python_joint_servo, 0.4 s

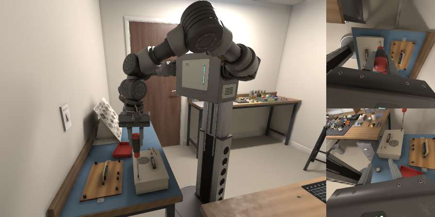R joints 76 60 -104 113 -26 23 -130, 425 -181 201, -6 84 -54, 100 7 -1, 44. L joints 109 13 -126 89 -59 19 46, 575 152 240, 1 1 -100, 87 -49 0, 29. Torso joints 886. Base. Camera 762 637 518, -52 -81 -27, -84 54 0
right.servo_j([1.331, 1.041, -1.821, 1.977, -0.453, 0.408, -2.262])
right.gripper.move(0.044)
left.servo_j([1.905, 0.221, -2.200, 1.545, -1.029, 0.329, 0.796])
left.gripper.move(0.029)
torso.move(0.886)
base.move(0.000, 0.000, 0.000)

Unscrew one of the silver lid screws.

right.servo_j([1.331, 1.042, -1.821, 1.978, -0.452, 0.408, -2.263])
left.servo_j([1.917, 0.218, -2.222, 1.558, -0.997, 0.333, -0.205])
left.gripper.move(0.000)
